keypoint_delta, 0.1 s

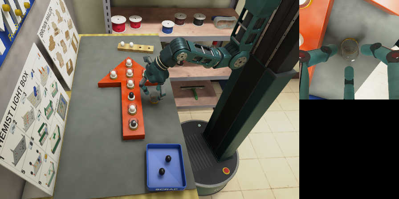R 63 687 637, 0 100 0, 100 0 0, 46, tips 0 -32 152, 27 16 152, -27 16 152. Base. Camera 751, 4 76 65, 100 -6 0

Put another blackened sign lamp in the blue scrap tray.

R485467496509500501491499501t500505500i496498500m504498500 B500500500
